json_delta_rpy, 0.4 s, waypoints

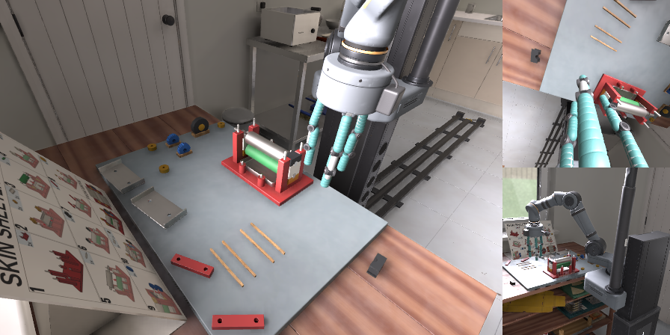R 522 253 157, 0 -7 -100, 93 -37 3, 60. Base. Camera 914 474 467, -54 -60 -60, -76 65 3

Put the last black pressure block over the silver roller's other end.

{"arm": {"position": {"x": -0.8, "y": 84.7, "z": -50.2}, "rotation": {"roll": -2.2, "pitch": 2.7, "yaw": 29.1}}}
